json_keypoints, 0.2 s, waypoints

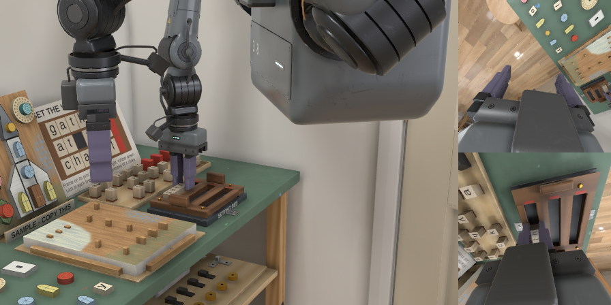R 141 -541 46, 0 0 -100, -78 63 0, 19. L 317 -46 268, 0 0 -100, 0 -100 0, 94. Base. Camera 319 927 587, -18 -94 -31, -98 19 0
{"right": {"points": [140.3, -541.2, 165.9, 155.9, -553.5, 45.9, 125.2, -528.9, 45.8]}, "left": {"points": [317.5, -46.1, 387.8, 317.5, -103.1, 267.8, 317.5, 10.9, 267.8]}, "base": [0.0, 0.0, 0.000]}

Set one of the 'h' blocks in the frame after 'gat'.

{"right": {"points": [140.2, -541.3, 165.2, 160.2, -557.1, 45.3, 120.9, -525.6, 45.1]}, "base": [-0.1, 0.2, 0.000]}
